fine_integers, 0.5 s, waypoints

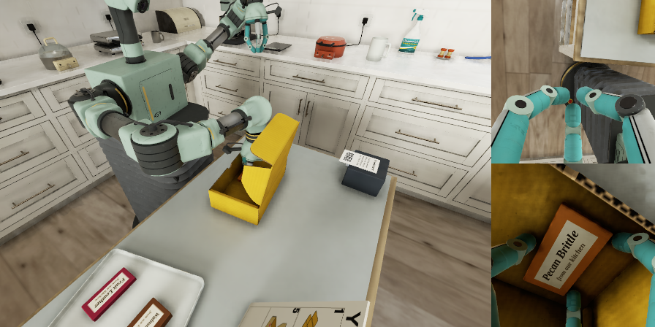R 511 -53 31, 3 0 -100, 0 100 0, 88, tips 0 -52 147, 47 27 146, -44 26 147. L 343 329 333, 18 -19 -97, 47 -84 25, 10, tips 0 13 146, 11 -7 146, -11 -7 146. Base. Camera 726 -570 555, -34 69 -64, 90 44 -1
51084,-5285,3109,-76,31092,-54,8849,0,-5212,14661,4659,2686,14631,-4365,2607,14677,34321,32867,33334,28095,7452,1857,989,0,1297,14639,1072,-667,14641,-1144,-666,14624,0,0,0

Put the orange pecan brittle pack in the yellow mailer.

50006,-5409,8617,-154,30641,-78,9043,0,-5415,14687,4800,2710,14636,-4703,2761,14676,34319,32872,33336,28097,7450,1868,992,0,1236,14607,1119,-651,14598,-1085,-645,14604,7,3,0
